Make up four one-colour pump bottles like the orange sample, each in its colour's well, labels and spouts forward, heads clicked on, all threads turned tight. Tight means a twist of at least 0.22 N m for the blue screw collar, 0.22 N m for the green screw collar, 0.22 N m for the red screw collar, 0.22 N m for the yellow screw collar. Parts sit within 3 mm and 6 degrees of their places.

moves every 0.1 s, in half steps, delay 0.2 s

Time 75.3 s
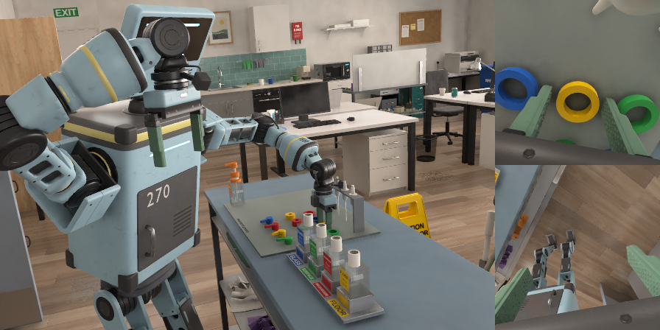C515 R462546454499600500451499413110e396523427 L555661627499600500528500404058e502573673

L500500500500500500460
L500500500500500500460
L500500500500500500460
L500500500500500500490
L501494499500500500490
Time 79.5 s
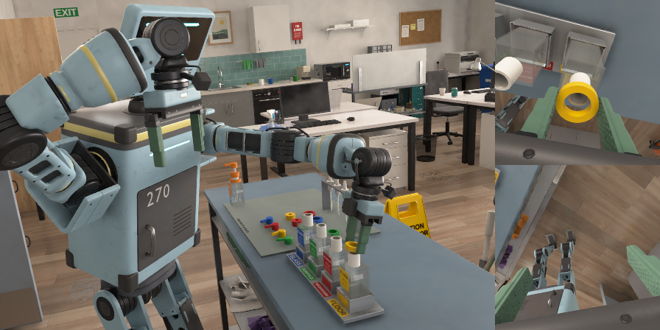C515 R462546454499600500451499413110e396523427 L553622500478597494528500404045e520569566

L494504498501500499500
L496506499505500486500
L497508500507500474500
L499506501506500481500
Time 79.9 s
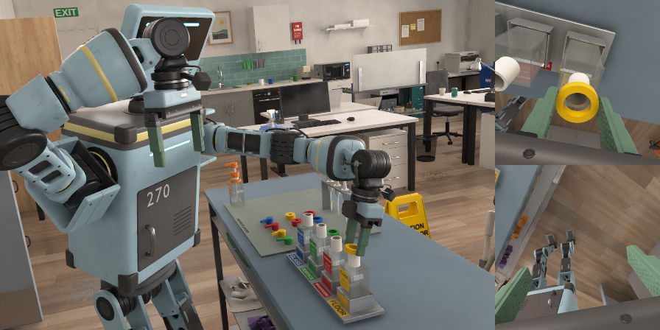C515 R462546454499600500451499413110e396523427 L552623499479598494528500404045e520570565

hold
L499500499500500500500
hold
hold
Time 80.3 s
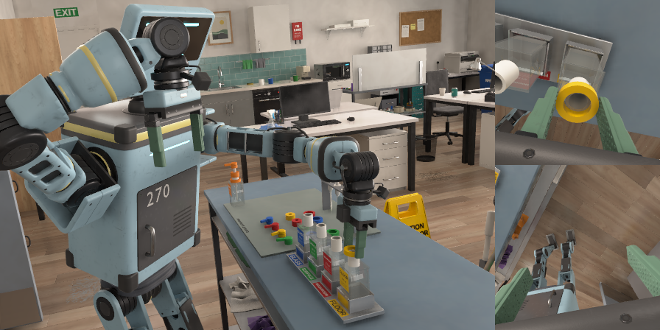C515 R461546454499600500451499413110e396523427 L552624499491600498528501404045e522570569

L501508501501500493500
L501520501503500487500
L501528501504500490500
L500530500
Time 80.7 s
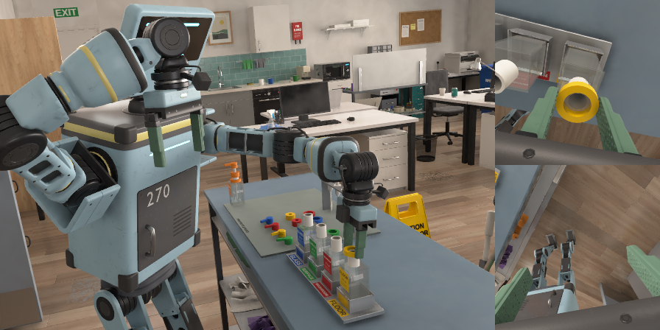C515 R462546454499600500451499413110e396523427 L552625499493600498528500404045e522570570

L500526500
L500518500
L500508500
hold
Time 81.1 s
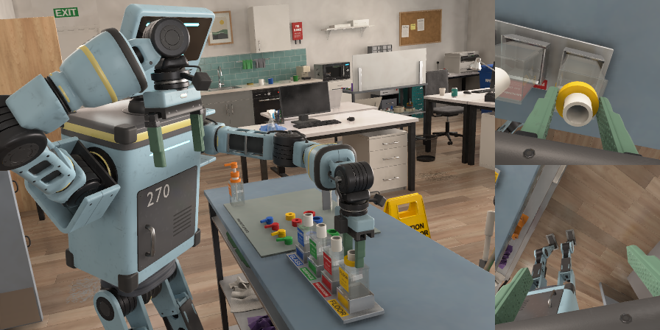C515 R462546454499600500451499413110e396523427 L552631499498600500528501404045e522573570

hold
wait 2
L500500500500500500513
hold
hold
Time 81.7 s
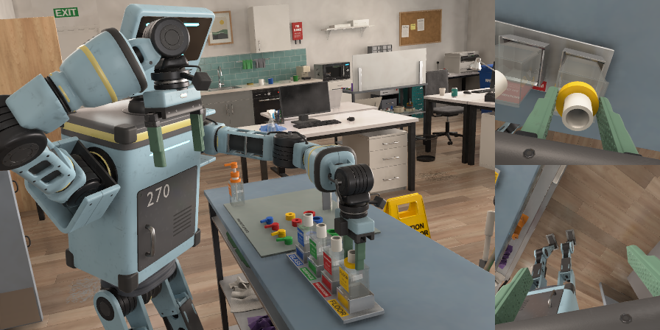C515 R462546454499600500451499413110e396523427 L552632499498600500528500404045e522573570

hold
L500492500
L500480500
L502458507
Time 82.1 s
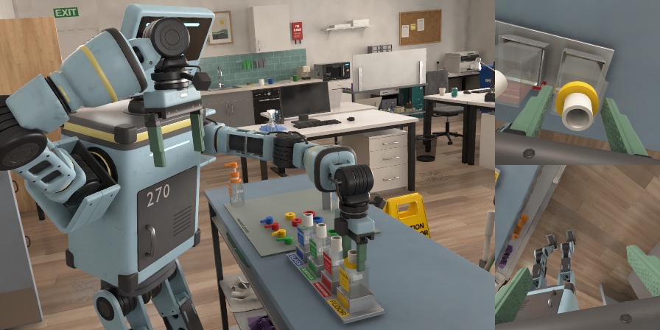C515 R462546454499600500451499413110e396523427 L552632499498600500528500404058e522573570

L503436518
L504440546
L507470583
L508498609
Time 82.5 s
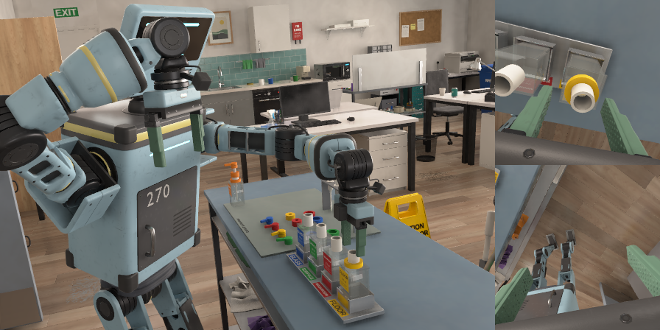C515 R461546454499600500451499413110e396523427 L553621502498600500528500404058e524569572

L509512614
L509520614
L508524611
L507526610
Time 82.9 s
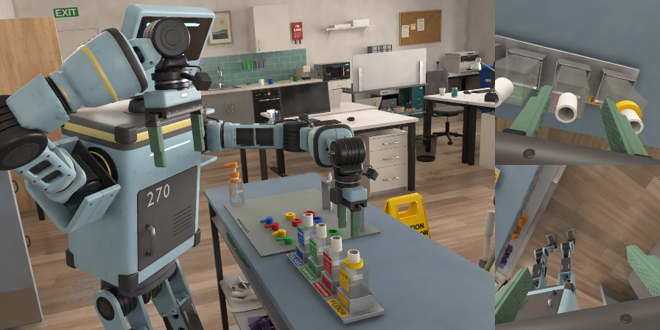C515 R462546454499600500451499413110e396523427 L554621525499600499528500404058e531568595

L506526612
L506526612
L504528610
L503528609
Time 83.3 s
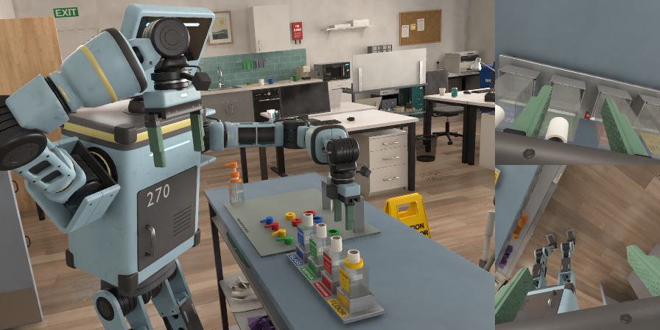C515 R462546454499600500451499413110e396523427 L556626549499600499528500404058e532571619

L500526609
L497526609500500500500
L496526611
L494526609
